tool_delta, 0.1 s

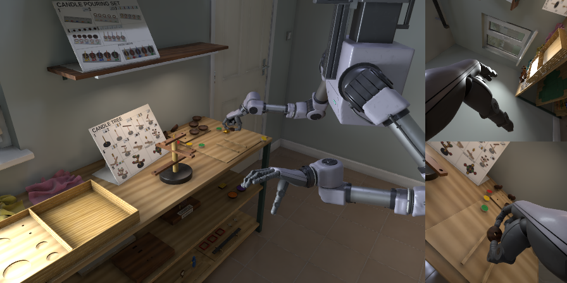R 119 715 1605, -2 100 1, -90 -3 44, 17, tips 15 23 108, 23 68 110, 5 44 66, -12 41 59, -27 39 54. L 145 542 736, -66 61 -44, 74 62 -25, 96, tips 15 12 123, 26 -105 124, 5 -106 125, -16 -106 122, -40 -102 103. Base. Camera 851, 1 44 90, 100 -1 0

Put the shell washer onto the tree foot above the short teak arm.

R545521477501500488486t501503499i500497499m500500501r500500500l500500500 L500500500500500500500t500500500i500500500m500500500 B500500500
